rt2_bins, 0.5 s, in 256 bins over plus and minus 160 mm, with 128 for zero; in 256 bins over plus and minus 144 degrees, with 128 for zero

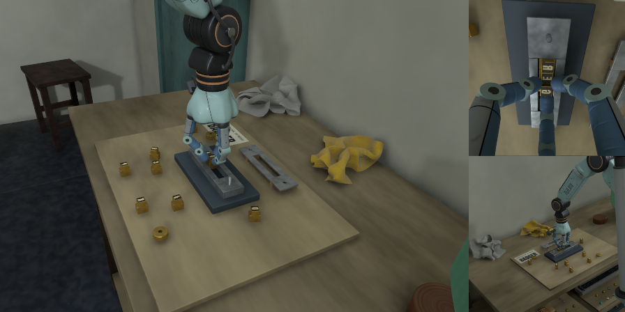R 463 167 63, 2 0 -100, 95 -30 2, 13, tips 0 -15 146, 13 7 146, -11 7 145. Base. Camera 298 -417 449, 29 79 -53, 95 -31 5

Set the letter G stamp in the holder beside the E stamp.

0 128 128 126 128 128 128 255 128 130 127 125 126 126 131 126 127 128 128 128
